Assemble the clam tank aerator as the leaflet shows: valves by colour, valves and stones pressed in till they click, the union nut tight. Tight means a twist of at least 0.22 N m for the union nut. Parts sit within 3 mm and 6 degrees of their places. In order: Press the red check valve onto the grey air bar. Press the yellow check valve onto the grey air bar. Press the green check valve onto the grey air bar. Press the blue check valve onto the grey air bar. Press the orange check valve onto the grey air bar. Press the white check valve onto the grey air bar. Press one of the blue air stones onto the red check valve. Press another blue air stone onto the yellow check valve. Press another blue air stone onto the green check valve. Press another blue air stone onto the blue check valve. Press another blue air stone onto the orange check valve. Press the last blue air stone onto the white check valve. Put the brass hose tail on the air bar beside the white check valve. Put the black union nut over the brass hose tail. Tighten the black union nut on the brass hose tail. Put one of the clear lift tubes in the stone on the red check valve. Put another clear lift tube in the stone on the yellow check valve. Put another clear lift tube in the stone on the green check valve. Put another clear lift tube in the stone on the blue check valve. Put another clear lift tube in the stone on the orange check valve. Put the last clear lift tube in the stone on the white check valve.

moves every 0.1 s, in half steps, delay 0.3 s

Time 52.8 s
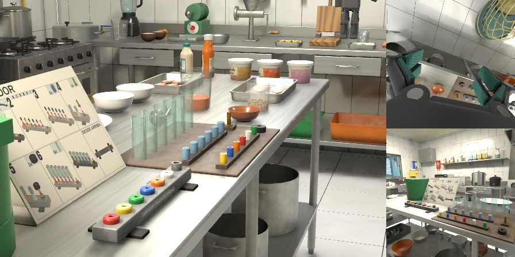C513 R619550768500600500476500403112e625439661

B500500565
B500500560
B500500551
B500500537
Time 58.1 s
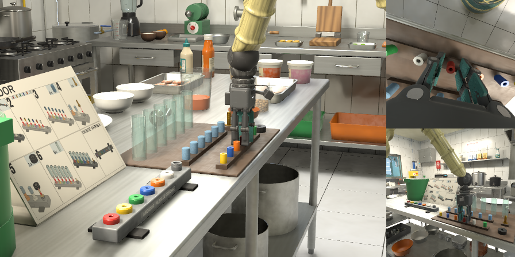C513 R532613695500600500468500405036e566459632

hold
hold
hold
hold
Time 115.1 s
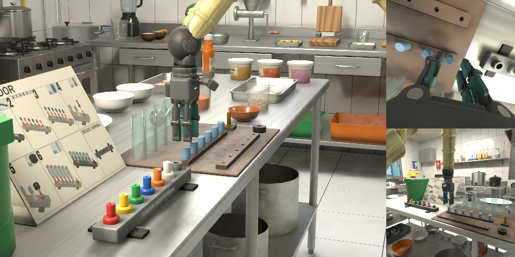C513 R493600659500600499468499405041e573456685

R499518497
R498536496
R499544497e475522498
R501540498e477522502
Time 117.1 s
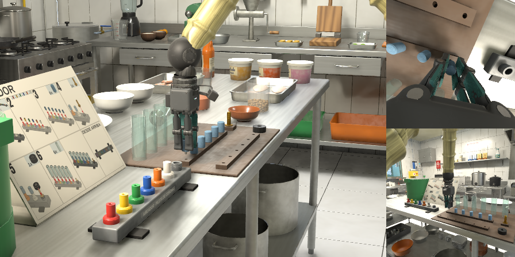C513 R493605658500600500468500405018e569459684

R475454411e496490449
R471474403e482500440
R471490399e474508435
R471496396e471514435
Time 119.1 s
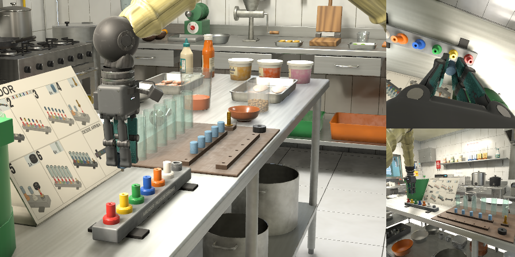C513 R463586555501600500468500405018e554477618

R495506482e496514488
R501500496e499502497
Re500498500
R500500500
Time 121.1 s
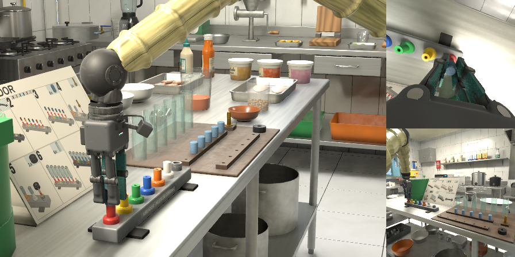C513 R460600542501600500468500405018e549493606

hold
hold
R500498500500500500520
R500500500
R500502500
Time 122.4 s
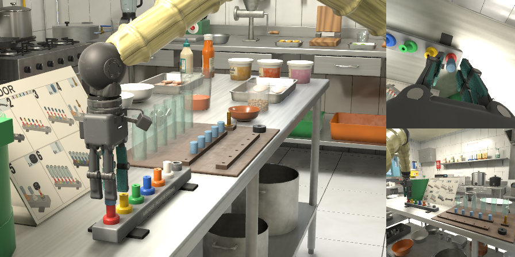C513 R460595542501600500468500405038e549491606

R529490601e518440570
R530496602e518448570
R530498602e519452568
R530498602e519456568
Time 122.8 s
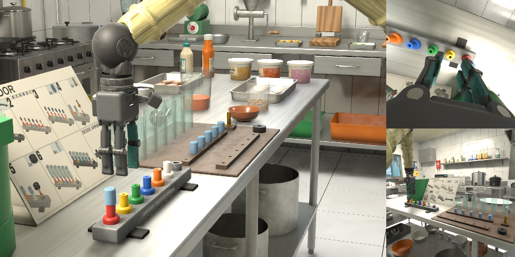C513 R464589558500600500468500405041e553479616

R530498602e519460568
R530500602e520464567
R529500601e523468566
R529500601e523472566
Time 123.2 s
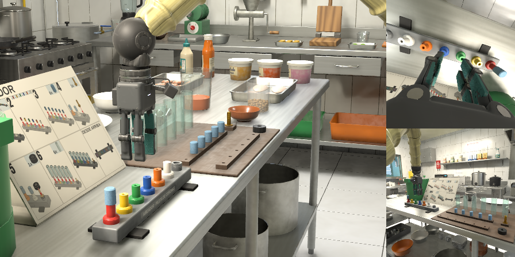C513 R471588581500600500468500405041e557468632

R529498601e525472567
R530498602e525474567
R531500600e525476567
R529500601500500500500e528480567
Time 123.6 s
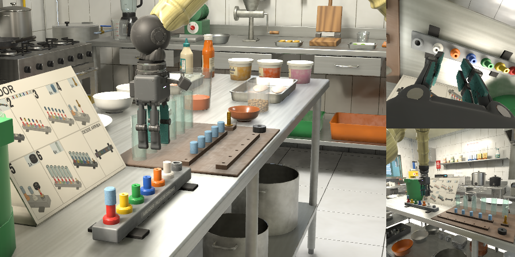C513 R478589603500600500468500405041e562461647

R529500601e529482565
R531500600e530484566
R531500600e530486566
R529500601e532490564
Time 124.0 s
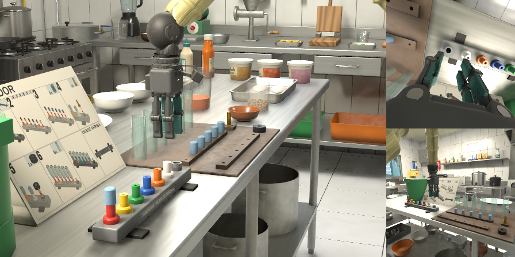C513 R484589626500600499468499405041e568455663

R529502601e532492564
R530508599e530496563
R529516597e523500559
R524532586e513508549
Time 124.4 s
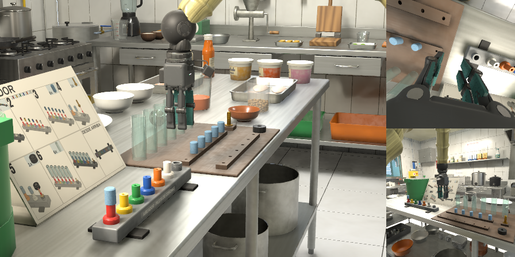C513 R491589649500600499468499405041e575452678

R518546570502500501500e500516536
R513548542e489518519
R505538518
R502520504
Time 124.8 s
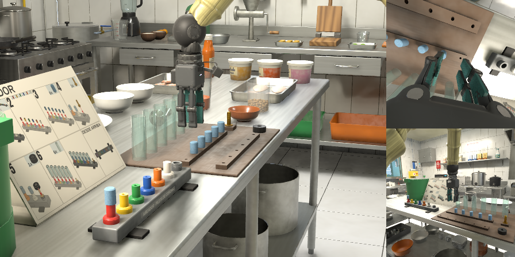C513 R497594669500600499468499405041e580453692

R501504498
hold
hold
R501518498
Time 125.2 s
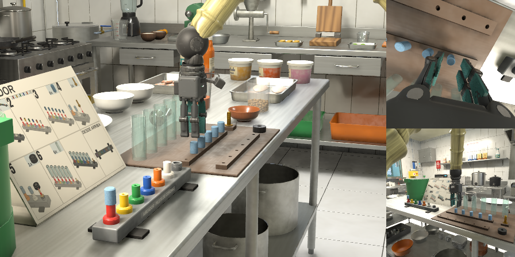C513 R498601674500600500468500405041e578456695

R501536498
R501544498
R499540497
R501528498
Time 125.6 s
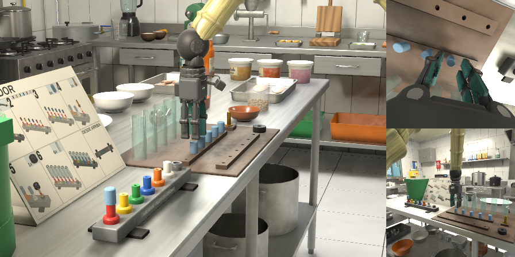C513 R498604674500600500468500405041e577457694

R501518498500500500460
hold
R500500500
hold
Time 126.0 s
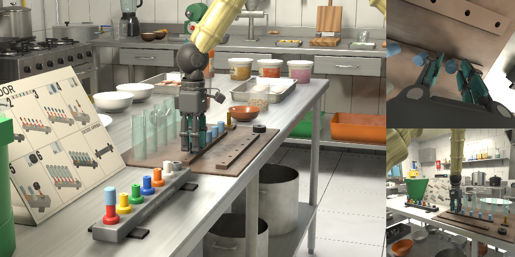C513 R498612673500600500468500405041e572461693

hold
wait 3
R501494498
R501488498
R501474498
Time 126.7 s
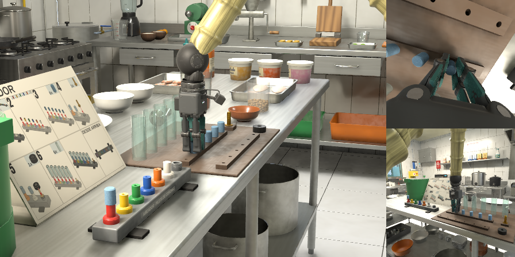C513 R498612674500600500468500405018e571461693

R499458497e523482508
R496434488e534472506
R493418474e538466494
R486420450e527468475
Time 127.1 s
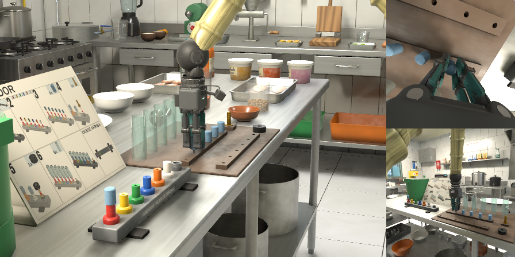C513 R498608673500600500468500405018e573460693

R480434426e511476459
R473456410e492486447
R472474402e480496441
R471488399e472504438
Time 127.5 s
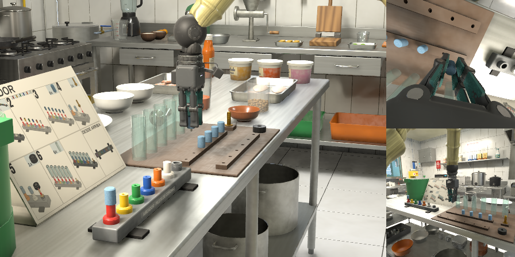C513 R496591665500600500468500405018e580453691

R471498396e468510436
R471500396e468512436
R471500396e470514434
R471498396e471516435
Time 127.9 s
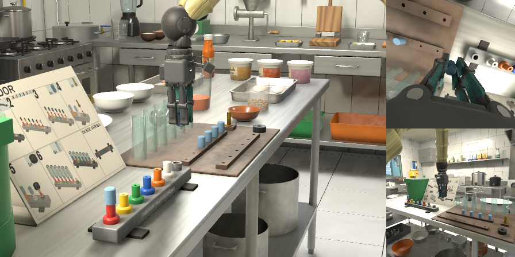C513 R489586643500600500468500405018e577451678

R471500396e471518435
R470500398e472520433
R470500398e475522433
R471498396e477526434
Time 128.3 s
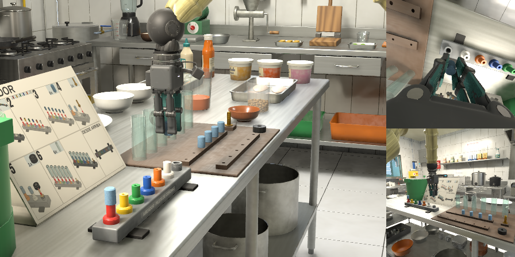C513 R483586620500600500468500405018e570454662

R471498399e477528434
R470500398e478530432
R471500396e478534432
R471502396e478538432
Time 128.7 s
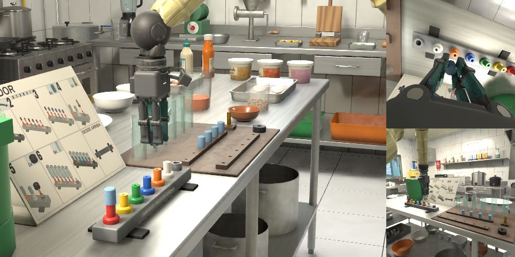C513 R476586597500600500468500405018e564460647

R471502399e480540433
R474502403e480542436
R477504412e484542441
R481508435e487534455
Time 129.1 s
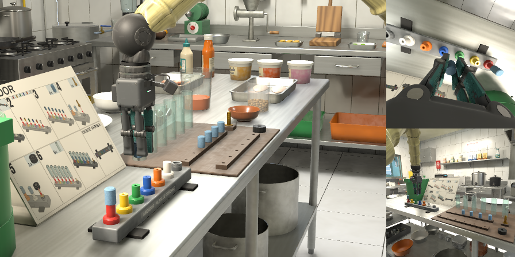C513 R470586574501600500468500405018e558467631

R487510458e490526472
R494506479e493514488
Re498502499
hold
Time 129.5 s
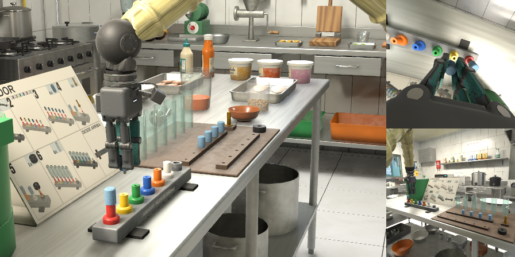C513 R465588557501600500468500405018e555476618

hold
R500520500502500501500
R500540500
R501544498
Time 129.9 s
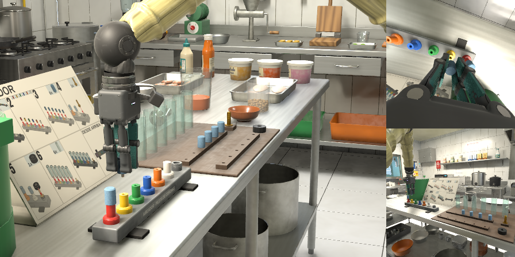C513 R464588555500600499468499405018e554478617

R503536499
R502528501
R500522500
R500526500
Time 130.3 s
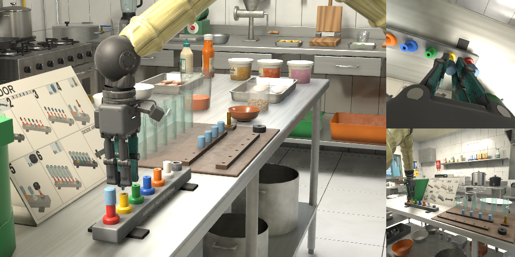C513 R464596555500600500468500405018e552481615

R500532500
R500528500
R500520500
R500510500
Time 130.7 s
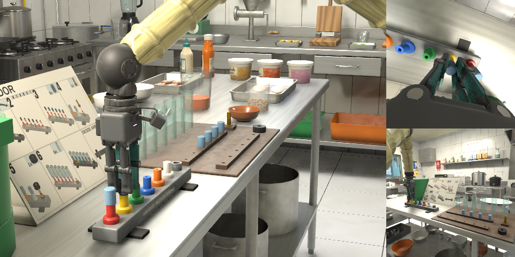C513 R465600555499600500468500405018e551483614

R500500500
R500496500
hold
hold
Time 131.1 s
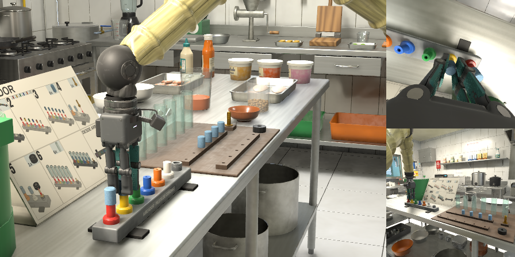C513 R465600555500600500468500405018e551483614

R500498500500500500520
hold
R500500500
hold
R500496500
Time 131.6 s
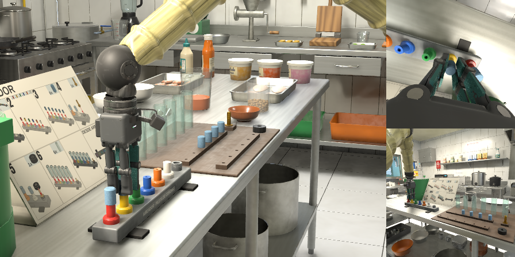C513 R465599555500600500468500405026e551483614

R500488500
R500470500e504488512
R503454507
R512454537500500500503
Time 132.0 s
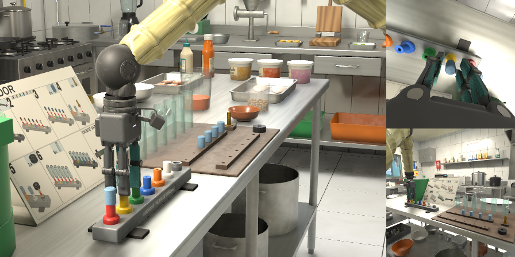C513 R464599555500600500468500405038e551483614

R521466569500500500503
R527480593
R530490602
R529496604
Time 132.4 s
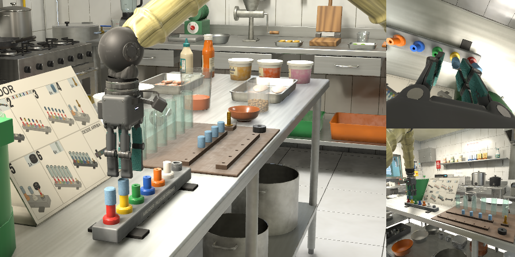C513 R466590561499600500468500405041e554477618

R530498602e518464574
R530498602
R529500604
R530500602
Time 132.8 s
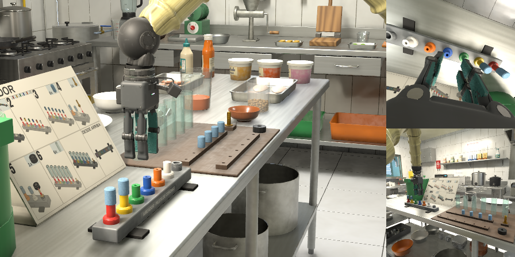C513 R472588583499600500468500405041e559466633

R531500600
R531498600e523480573
R530498602e525482574
R530500602e527484568
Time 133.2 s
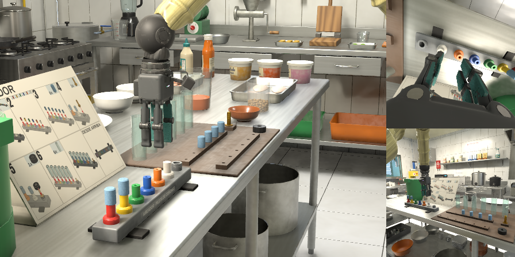C513 R479588606499600500468500405041e564459649

R529500601e528484567
R530500599e529486565
R529498601e530488566
R529500604e532490564
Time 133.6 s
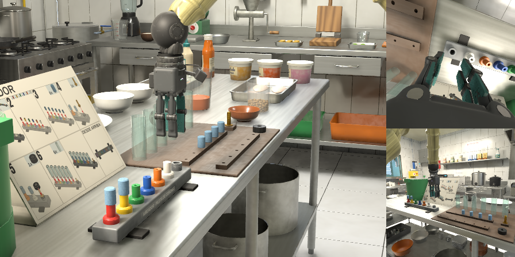C513 R486589629499600500468500405041e570454665

R530500602e533492563
R531500600501500498500e534494564
R530502599
R529508601
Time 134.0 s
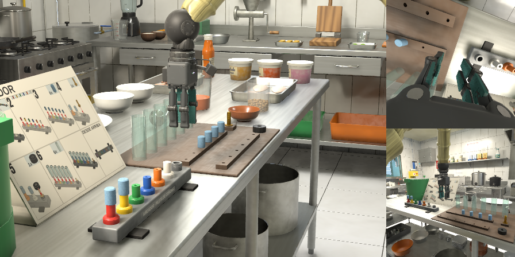C513 R492589652499600500468500405041e577452680

R529518597
R525532584500500500500
R521544569
R512546544e488522525
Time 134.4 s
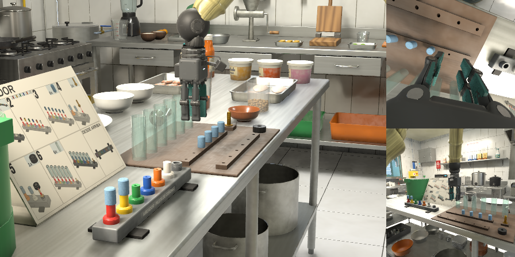C513 R499590675500600500468500405041e585451695

R503538517e483518511
R501520503
R501506498
hold
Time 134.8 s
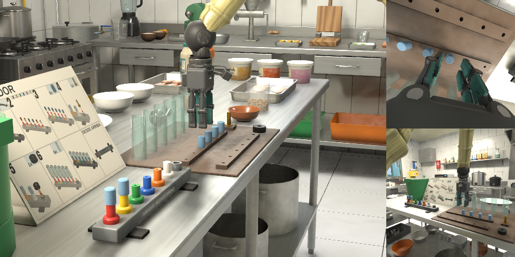C513 R503599688500600499468499405041e586455704

hold
R500518500
R500536500
R501542498
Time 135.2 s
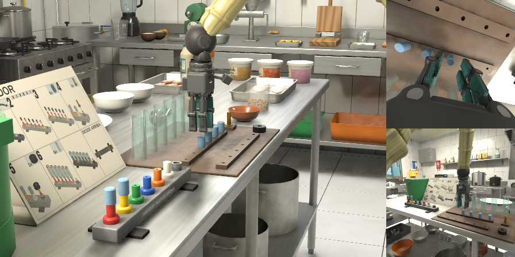C513 R503601688500600500468500405041e584456705

R501540498
R503530499
R500518500500500500460
hold
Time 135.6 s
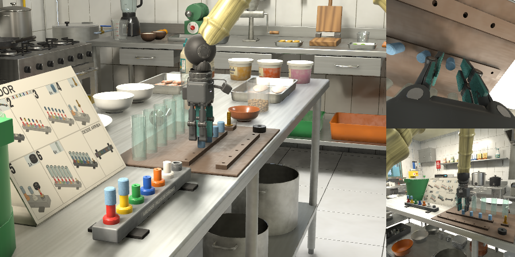C513 R503609688500600500468500405041e580459704

hold
hold
hold
hold
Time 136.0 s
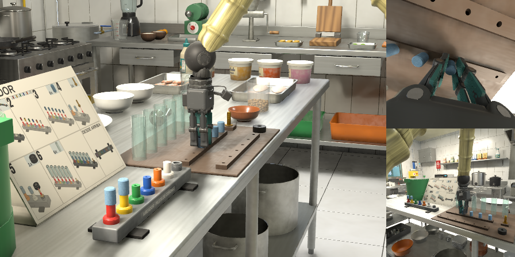C513 R503612688500600500468500405019e577461703

hold
R501494498
R501488498
R501474498
R499458497e526482505
R496434488e535472502
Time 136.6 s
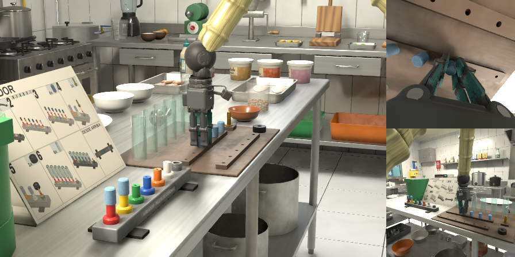C513 R503612688500600500468500405018e577461703

R493418474e540466491
R487420448e526466472
R479434423e507474457
R473456407e488482446
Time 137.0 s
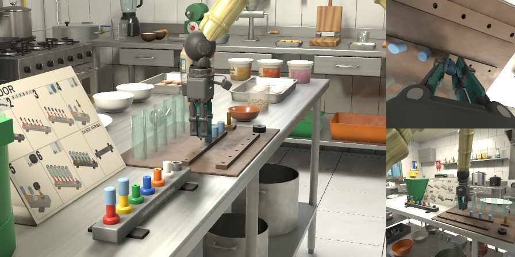C513 R503602687500600500468499405018e583456704

R473478400e475492440
R471490399e469500438
R470494398e467504437
R469498395e466506436
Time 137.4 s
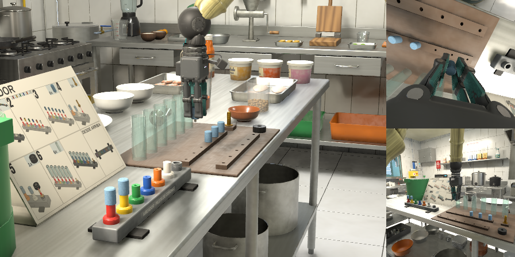C513 R498588672500600500468500405018e585450694

R469500395e466508436
R472502395e467512434
R471500396e470512434
R471500396e470514434
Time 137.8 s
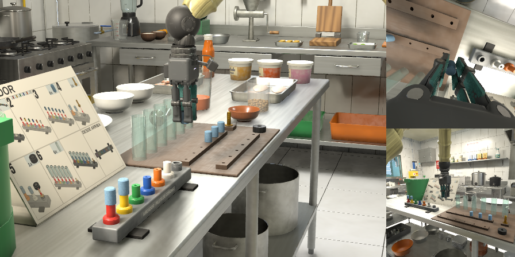C513 R492586649500600500468500405018e578451679

R471498396e471518435
R471500396e472520433
R470500398e472522433
R470500398e474524435
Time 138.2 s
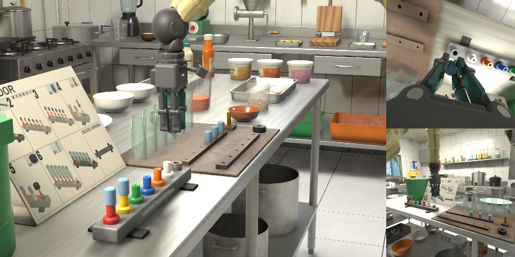C513 R485587626500600500468500405018e571453664

R471500396e475528433
R471500396e478530432
R472502397e478532432
R472502402e478534435
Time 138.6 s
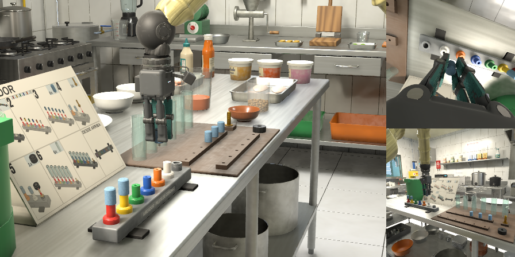C513 R478587603500600500468500405018e564458648

R474504413e481534442
R482508433e484530456
R488508456e490522472
R494506479e493512488
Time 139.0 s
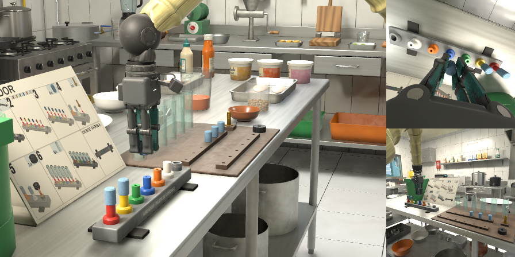C513 R472587580501600500468500405018e559466633

Re498502499
hold
R501498503502500501500
hold
